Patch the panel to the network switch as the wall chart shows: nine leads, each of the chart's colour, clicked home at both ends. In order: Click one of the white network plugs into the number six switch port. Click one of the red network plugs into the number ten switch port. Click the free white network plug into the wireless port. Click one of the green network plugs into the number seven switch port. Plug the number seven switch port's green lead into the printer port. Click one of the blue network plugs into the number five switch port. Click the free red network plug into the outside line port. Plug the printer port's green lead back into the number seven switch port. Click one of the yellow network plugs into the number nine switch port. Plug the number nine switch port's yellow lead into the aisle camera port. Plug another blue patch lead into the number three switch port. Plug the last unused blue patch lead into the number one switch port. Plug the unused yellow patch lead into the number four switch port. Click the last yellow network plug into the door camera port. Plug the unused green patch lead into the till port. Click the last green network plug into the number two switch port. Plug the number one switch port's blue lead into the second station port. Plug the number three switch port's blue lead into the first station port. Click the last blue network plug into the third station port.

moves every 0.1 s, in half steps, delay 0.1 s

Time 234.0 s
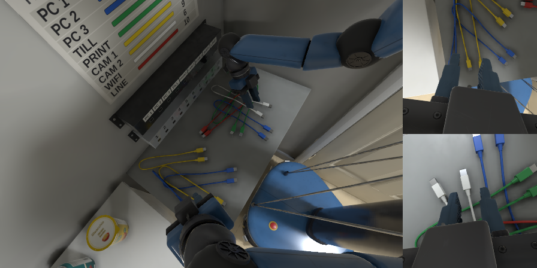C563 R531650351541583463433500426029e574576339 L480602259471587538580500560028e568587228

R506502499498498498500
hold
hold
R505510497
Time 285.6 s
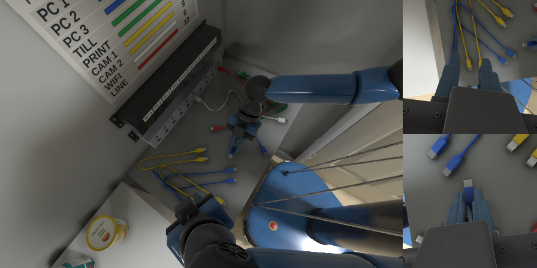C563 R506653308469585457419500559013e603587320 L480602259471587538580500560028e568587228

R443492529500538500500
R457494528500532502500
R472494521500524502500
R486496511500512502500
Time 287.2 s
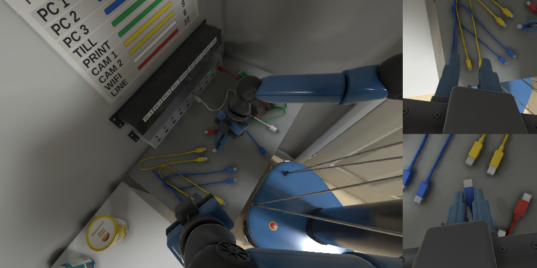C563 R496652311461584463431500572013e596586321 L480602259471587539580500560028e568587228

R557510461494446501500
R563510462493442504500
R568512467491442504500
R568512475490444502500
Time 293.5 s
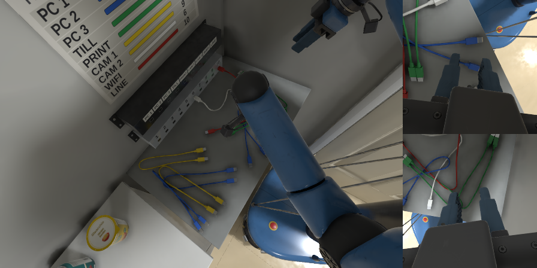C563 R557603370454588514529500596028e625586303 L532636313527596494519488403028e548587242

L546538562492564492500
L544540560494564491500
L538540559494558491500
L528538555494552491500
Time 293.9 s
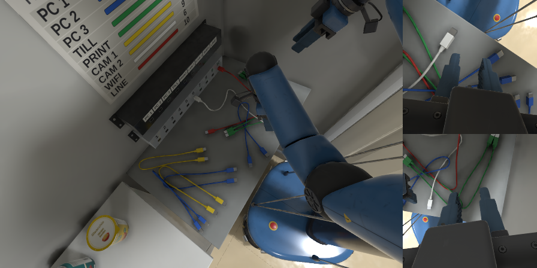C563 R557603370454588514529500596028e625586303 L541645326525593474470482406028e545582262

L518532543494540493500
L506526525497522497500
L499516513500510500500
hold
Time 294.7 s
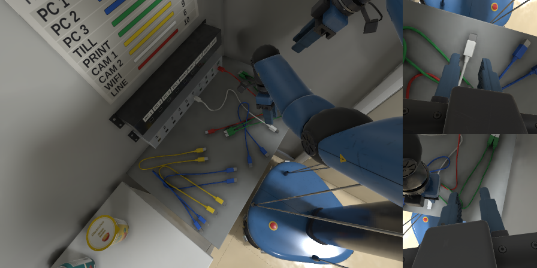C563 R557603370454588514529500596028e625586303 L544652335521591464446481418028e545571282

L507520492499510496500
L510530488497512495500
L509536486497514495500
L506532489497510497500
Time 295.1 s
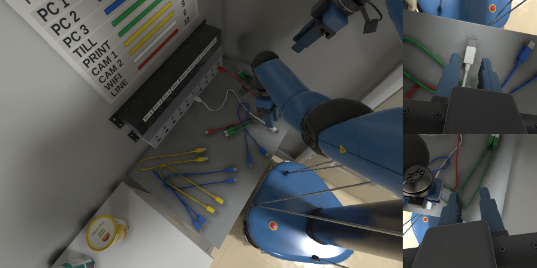C563 R557603370454588514529500596028e625586303 L546657333522590461439481423028e545569284

L503524493
L502512498
hold
hold
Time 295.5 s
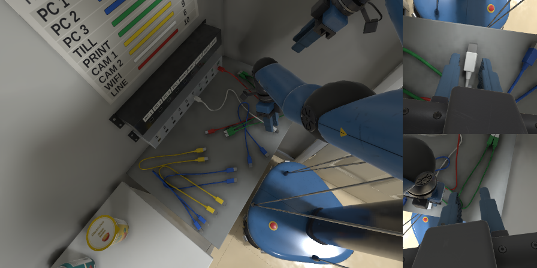C563 R557603371454588514529500596028e625586303 L547661332521589460437481425028e544565289

L500500500500500500472
hold
hold
hold
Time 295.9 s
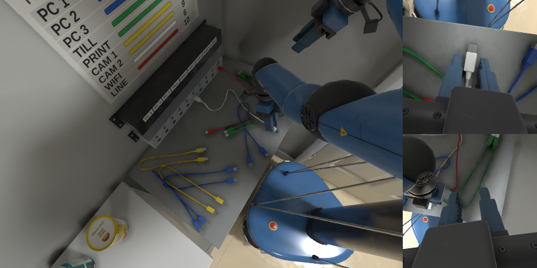C563 R557603370454588514529500596028e625586303 L547661332521589460437481425016e544565289

hold
hold
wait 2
L500494500
L502486500
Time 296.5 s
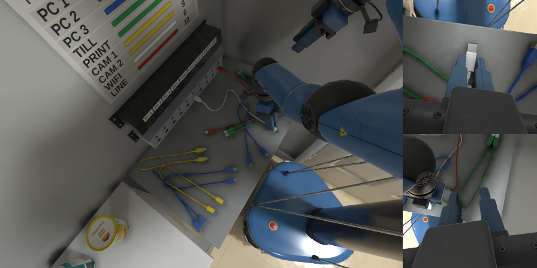C563 R557603370454588514529500596028e625586303 L547661332521589460437481425013e544566289

L503480497
L509474494500498500500
L518460488500494502500
L521448485500486508500
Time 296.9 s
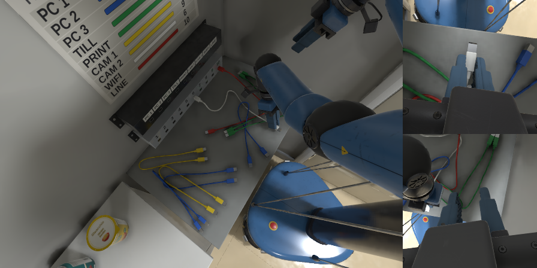C563 R557603371454588513529500596028e625586303 L548656331521589460438481424013e545570283

L507450496500468518500
L492456510502452528500
L482462518505444532500
L476468522505442532500
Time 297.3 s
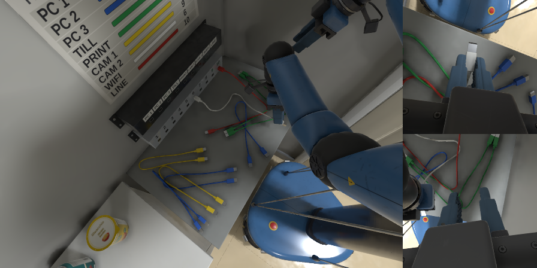C563 R557602370454588514529500596028e625586303 L548646331516593467465475410013e548577273

L473470524506442529500
L473470524508442529500
L473470524510442526500
L473470524511440524500
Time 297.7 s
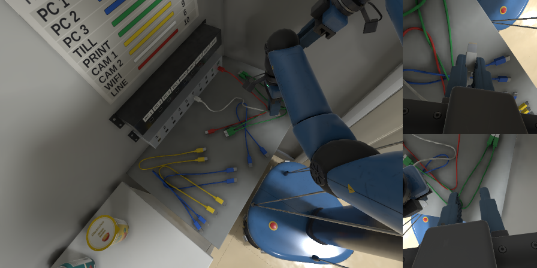C563 R557603371454588514529500596028e625586303 L543639337507597478513477403013e548578270

L473472524513440524500
L473472524513440522500
L473472526514440519500
L471472527516440519500
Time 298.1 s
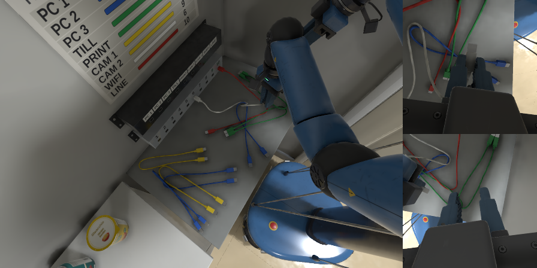C563 R557603370454588514529500596028e625586303 L536633342498599489557492418013e548579269

L471472525518438517500
L471472525520438516500
L471474525521440514500
L471472525523440511500
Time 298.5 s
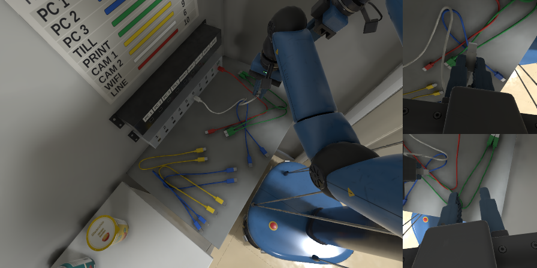C563 R557603370454588514529500596028e625586303 L530626348488599500588511453013e548579269

L469472527525440511500
L469472527524440509500
L469472527526440507500
L469472527528442506500
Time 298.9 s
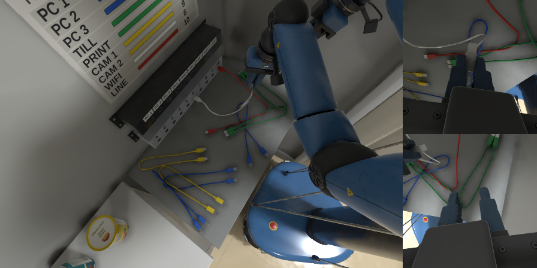C563 R557603370454588514529500596028e625586303 L523621353478597510598522500013e548579270

L469470527529442504500
L469472525531442503500
L467472528531442501500
L465472528533444501500
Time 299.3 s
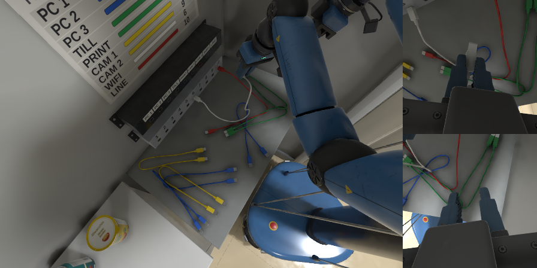C563 R557603370454588514529500596028e625586303 L516614359468593520586519547013e547578270

L462474531534446499500
L458478534534448499500
L451492537522466499500
L447506538510484500500
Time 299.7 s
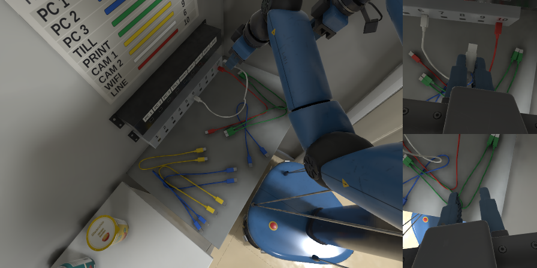C563 R557603370454588514529500596028e625586303 L507609367459587528561503579013e546577273

L454508533504494499500
L466506524
L484504512
hold
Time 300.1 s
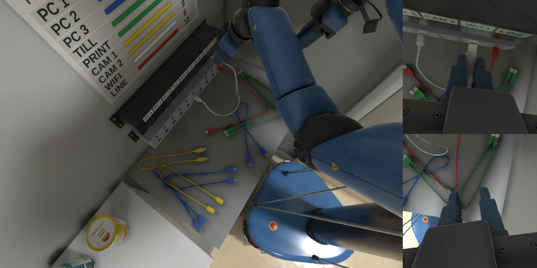C563 R557603371454588514529500596028e625586303 L498611373458586528557500582013e541572280

hold
L502498498
hold
hold
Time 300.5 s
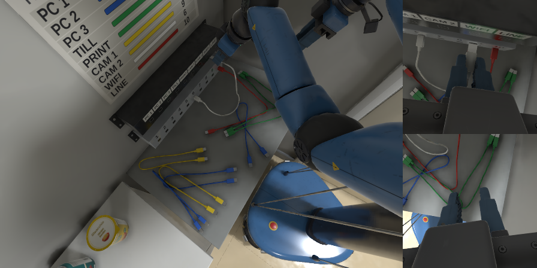C563 R557603370454588514529500596028e625586303 L498611373458586529557500582013e541572279

L493500504502500500500
L486500509504500499500
L486498509504500499500
L488498509
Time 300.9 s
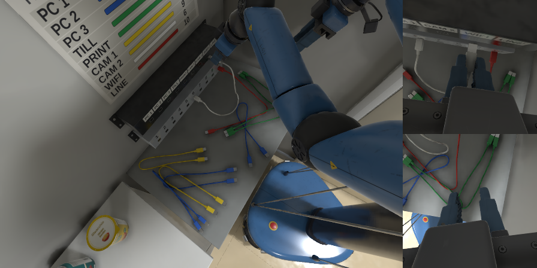C563 R557603370454588514529500596028e625586303 L496611374459586530557499582013e541572280

L488500509
L486500509
L489500506
hold
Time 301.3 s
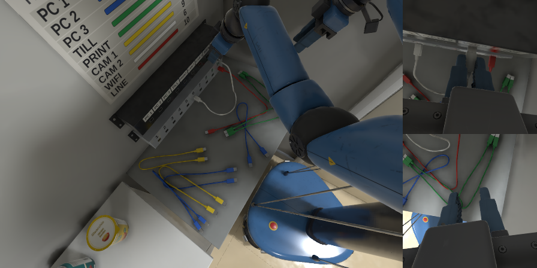C563 R558602370454588514529500596028e625586303 L494611376459586530557498582013e539570282

L495500503
hold
L495500503
L491500506
L486500509
L484500512
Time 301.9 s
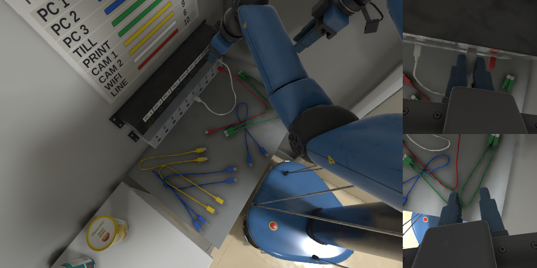C563 R558602370454587514529500596028e625586303 L494611376459586530557499582013e539570282

L482500512
hold
hold
L489500506
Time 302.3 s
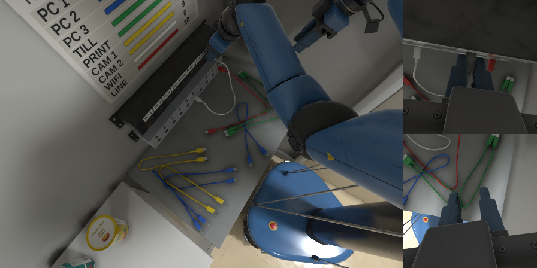C563 R558602370454587514529500596028e625586303 L493611377460586530557499582013e538569283

hold
hold
L495500503
L500500500
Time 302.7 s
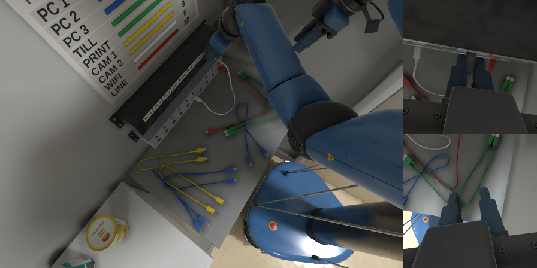C563 R558602370453587514529500596028e625586303 L493611377460586530558499582013e538569283

L502500498
L503500495
hold
hold
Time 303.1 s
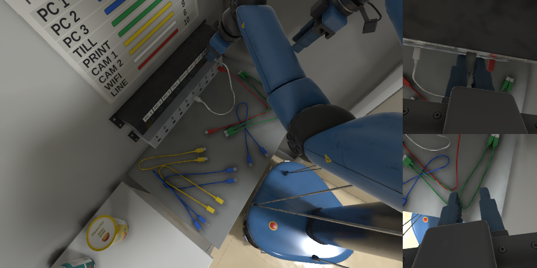C563 R557603371454588513529500596028e625586303 L493611377459586531558498582013e539570282

L503500497500500500515
hold
hold
hold
hold
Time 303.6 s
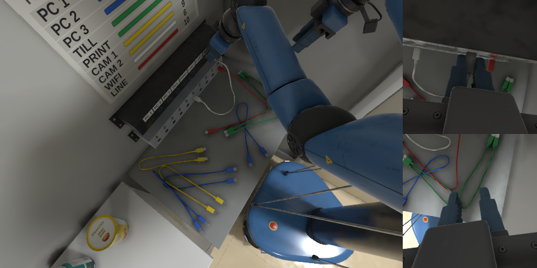C563 R557603371454588514529500596028e625586303 L493611377459585531558498582013e539570282

L502498498
R492506490500494502500 L503490495
R478516474501482504500 L510478492
R459530454501466506500 L517464482
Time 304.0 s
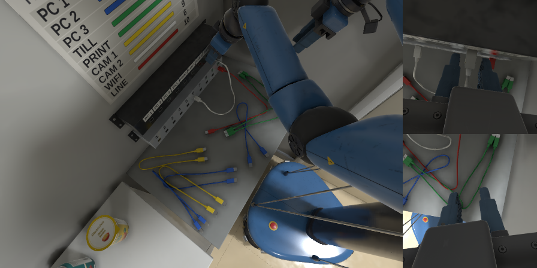C563 R557603370453587513527500596028e626586303 L494610376459586531558498582028e539570281

R443542435500454508500 L520454469498500498500
R433552420499448513500 L514458442495502497500
R426558416499446515500 L500476406493504495500
R425562418499450515500 L486492382490504492500
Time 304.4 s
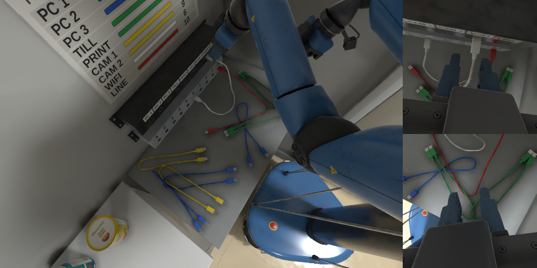C563 R545612357446584497496501600028e629586303 L497602369460587530558499581028e541574277

R424566425499458513500 L481500375490506492500
R425576439498472509500 L481502375492508493500
R427588457499488506500 L481502377494508493500
R430592470 L481502377496508493500
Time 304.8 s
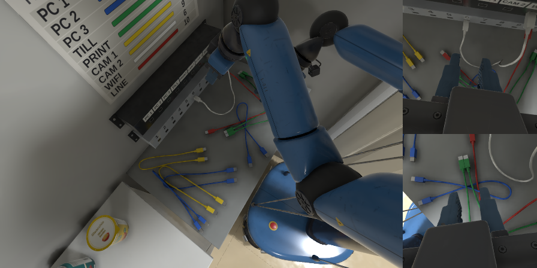C563 R529627340443579479466500594028e629587309 L494600342466590527562500578028e541582260

R433590476 L479504378497508495500
R444578478500500500500 L479504378497508497500
R457558483 L479504378500510498500
R473536490 L479504378502510500500
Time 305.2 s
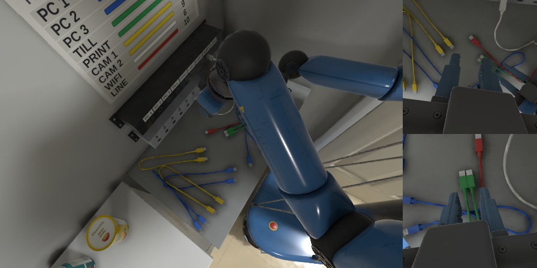C563 R514647334442579478464500593028e621588316 L490601316471592528567499574028e545587242

R489514496 L477504378502510502500
L477504378503512503500
L480504380503512505500
L479502384503510505500
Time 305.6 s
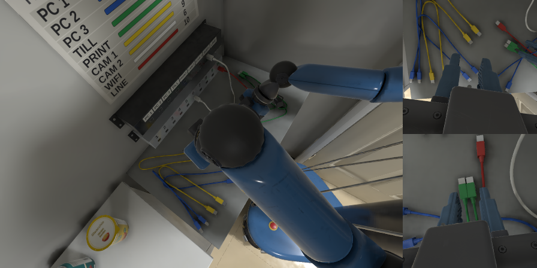C563 R511651333442579478464500593028e617588317 L485602289474591532573497568028e556588228

L478502390504510507500
L479504406504508507500
L484504426502506508500
L489502449501504506500
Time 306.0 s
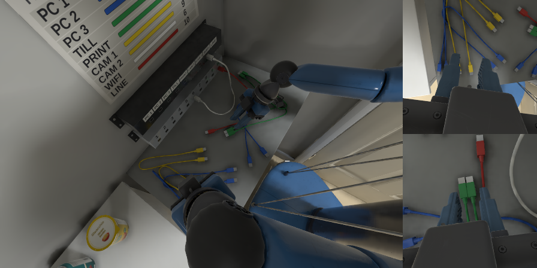C563 R511651333442579478464500593028e617588317 L481602266472588538578498562028e566587226

L495502477
R500500500 L499502494498500500500
hold
hold
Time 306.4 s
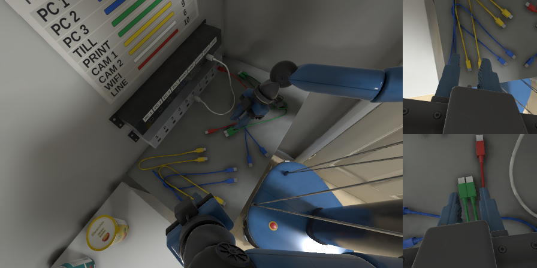C563 R511651333442579478464500593028e617588317 L480602259471587539580500560028e568587228

R511484506
R525466511
R540446514
R553430517
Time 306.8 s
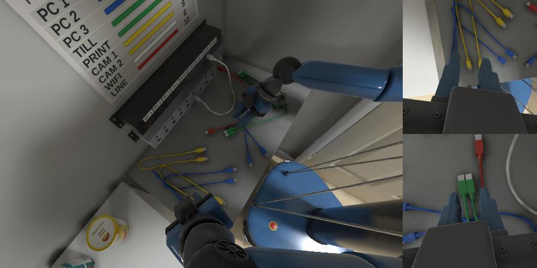C563 R514646335442579478464500593028e622588315 L480603259471587539580500560028e568587228

R560420522
R562416521
R563416517500498500500
R555430508500496500500
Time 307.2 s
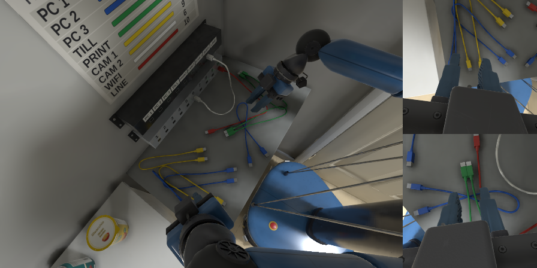C563 R526631339442579478465500594028e628587310 L480602259471587539580500560028e568587228

R510490492500496498500
R464554475
R440582470500498500500
R435586473
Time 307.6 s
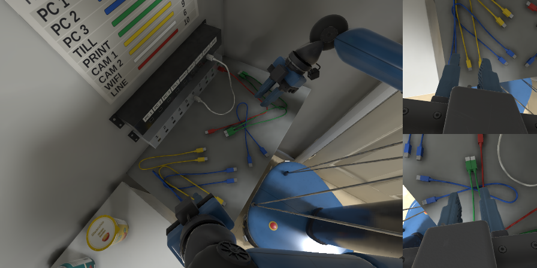C563 R529628337443579477463500593028e630586309 L480602259471587539580500560028e568587228

R439584474
R446574477
R457558483
R471542488
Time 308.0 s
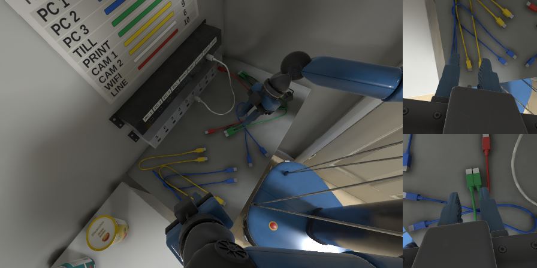C563 R516646332443579477462500592028e622588315 L480602259471588539580500560028e568587228

R484522493
hold
hold
hold
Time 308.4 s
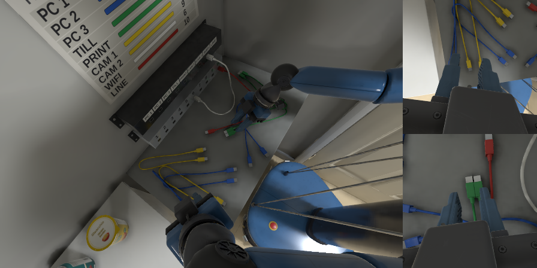C563 R512652330443579477462500593028e619588317 L480602259471587539580500560028e568587228

R499504506502500498486
R500510510501500496500
hold
R501504504502498498500
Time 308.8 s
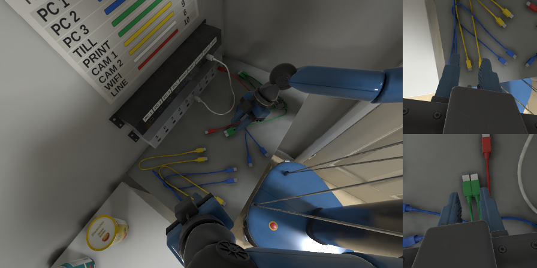C563 R512653331444580477462500593028e617588317 L480602259471587539580500560028e568587228

R500512508503498495500
R501522514503500493500
R501524514
R500522510502500498500
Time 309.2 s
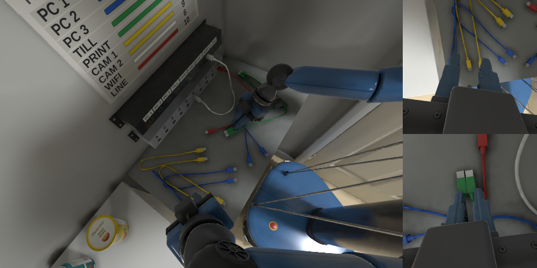C563 R512656333447582478462500592014e615588318 L480602259471587539580500560028e568587228

R501520506502500498500
R500516502502500498514
R500508500
R500502500
